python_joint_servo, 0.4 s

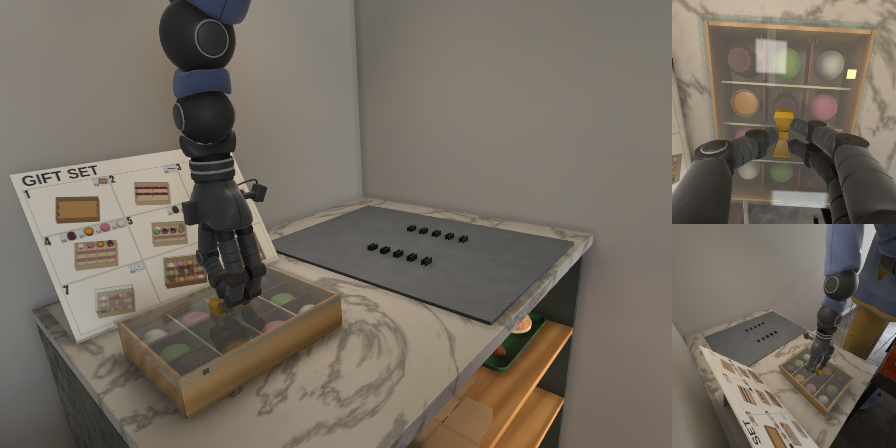R joints -10 133 -46 126 -22 9 -6, 363 -706 942, 1 -1 -100, -55 84 -1, 12, tips 0 -18 175, 15 16 177, -15 16 177. Torso joints 727. Base. Camera 308 -107 1225, -18 -94 -30, -98 21 -6
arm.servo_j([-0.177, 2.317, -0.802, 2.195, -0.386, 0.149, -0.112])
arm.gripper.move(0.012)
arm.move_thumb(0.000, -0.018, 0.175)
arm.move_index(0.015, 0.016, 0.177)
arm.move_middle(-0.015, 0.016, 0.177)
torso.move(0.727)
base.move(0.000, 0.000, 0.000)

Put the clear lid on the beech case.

arm.servo_j([-0.178, 2.315, -0.803, 2.194, -0.386, 0.148, -0.112])
arm.gripper.move(0.033)
arm.move_thumb(0.000, -0.033, 0.176)
arm.move_index(0.015, 0.032, 0.178)
arm.move_middle(-0.015, 0.031, 0.177)
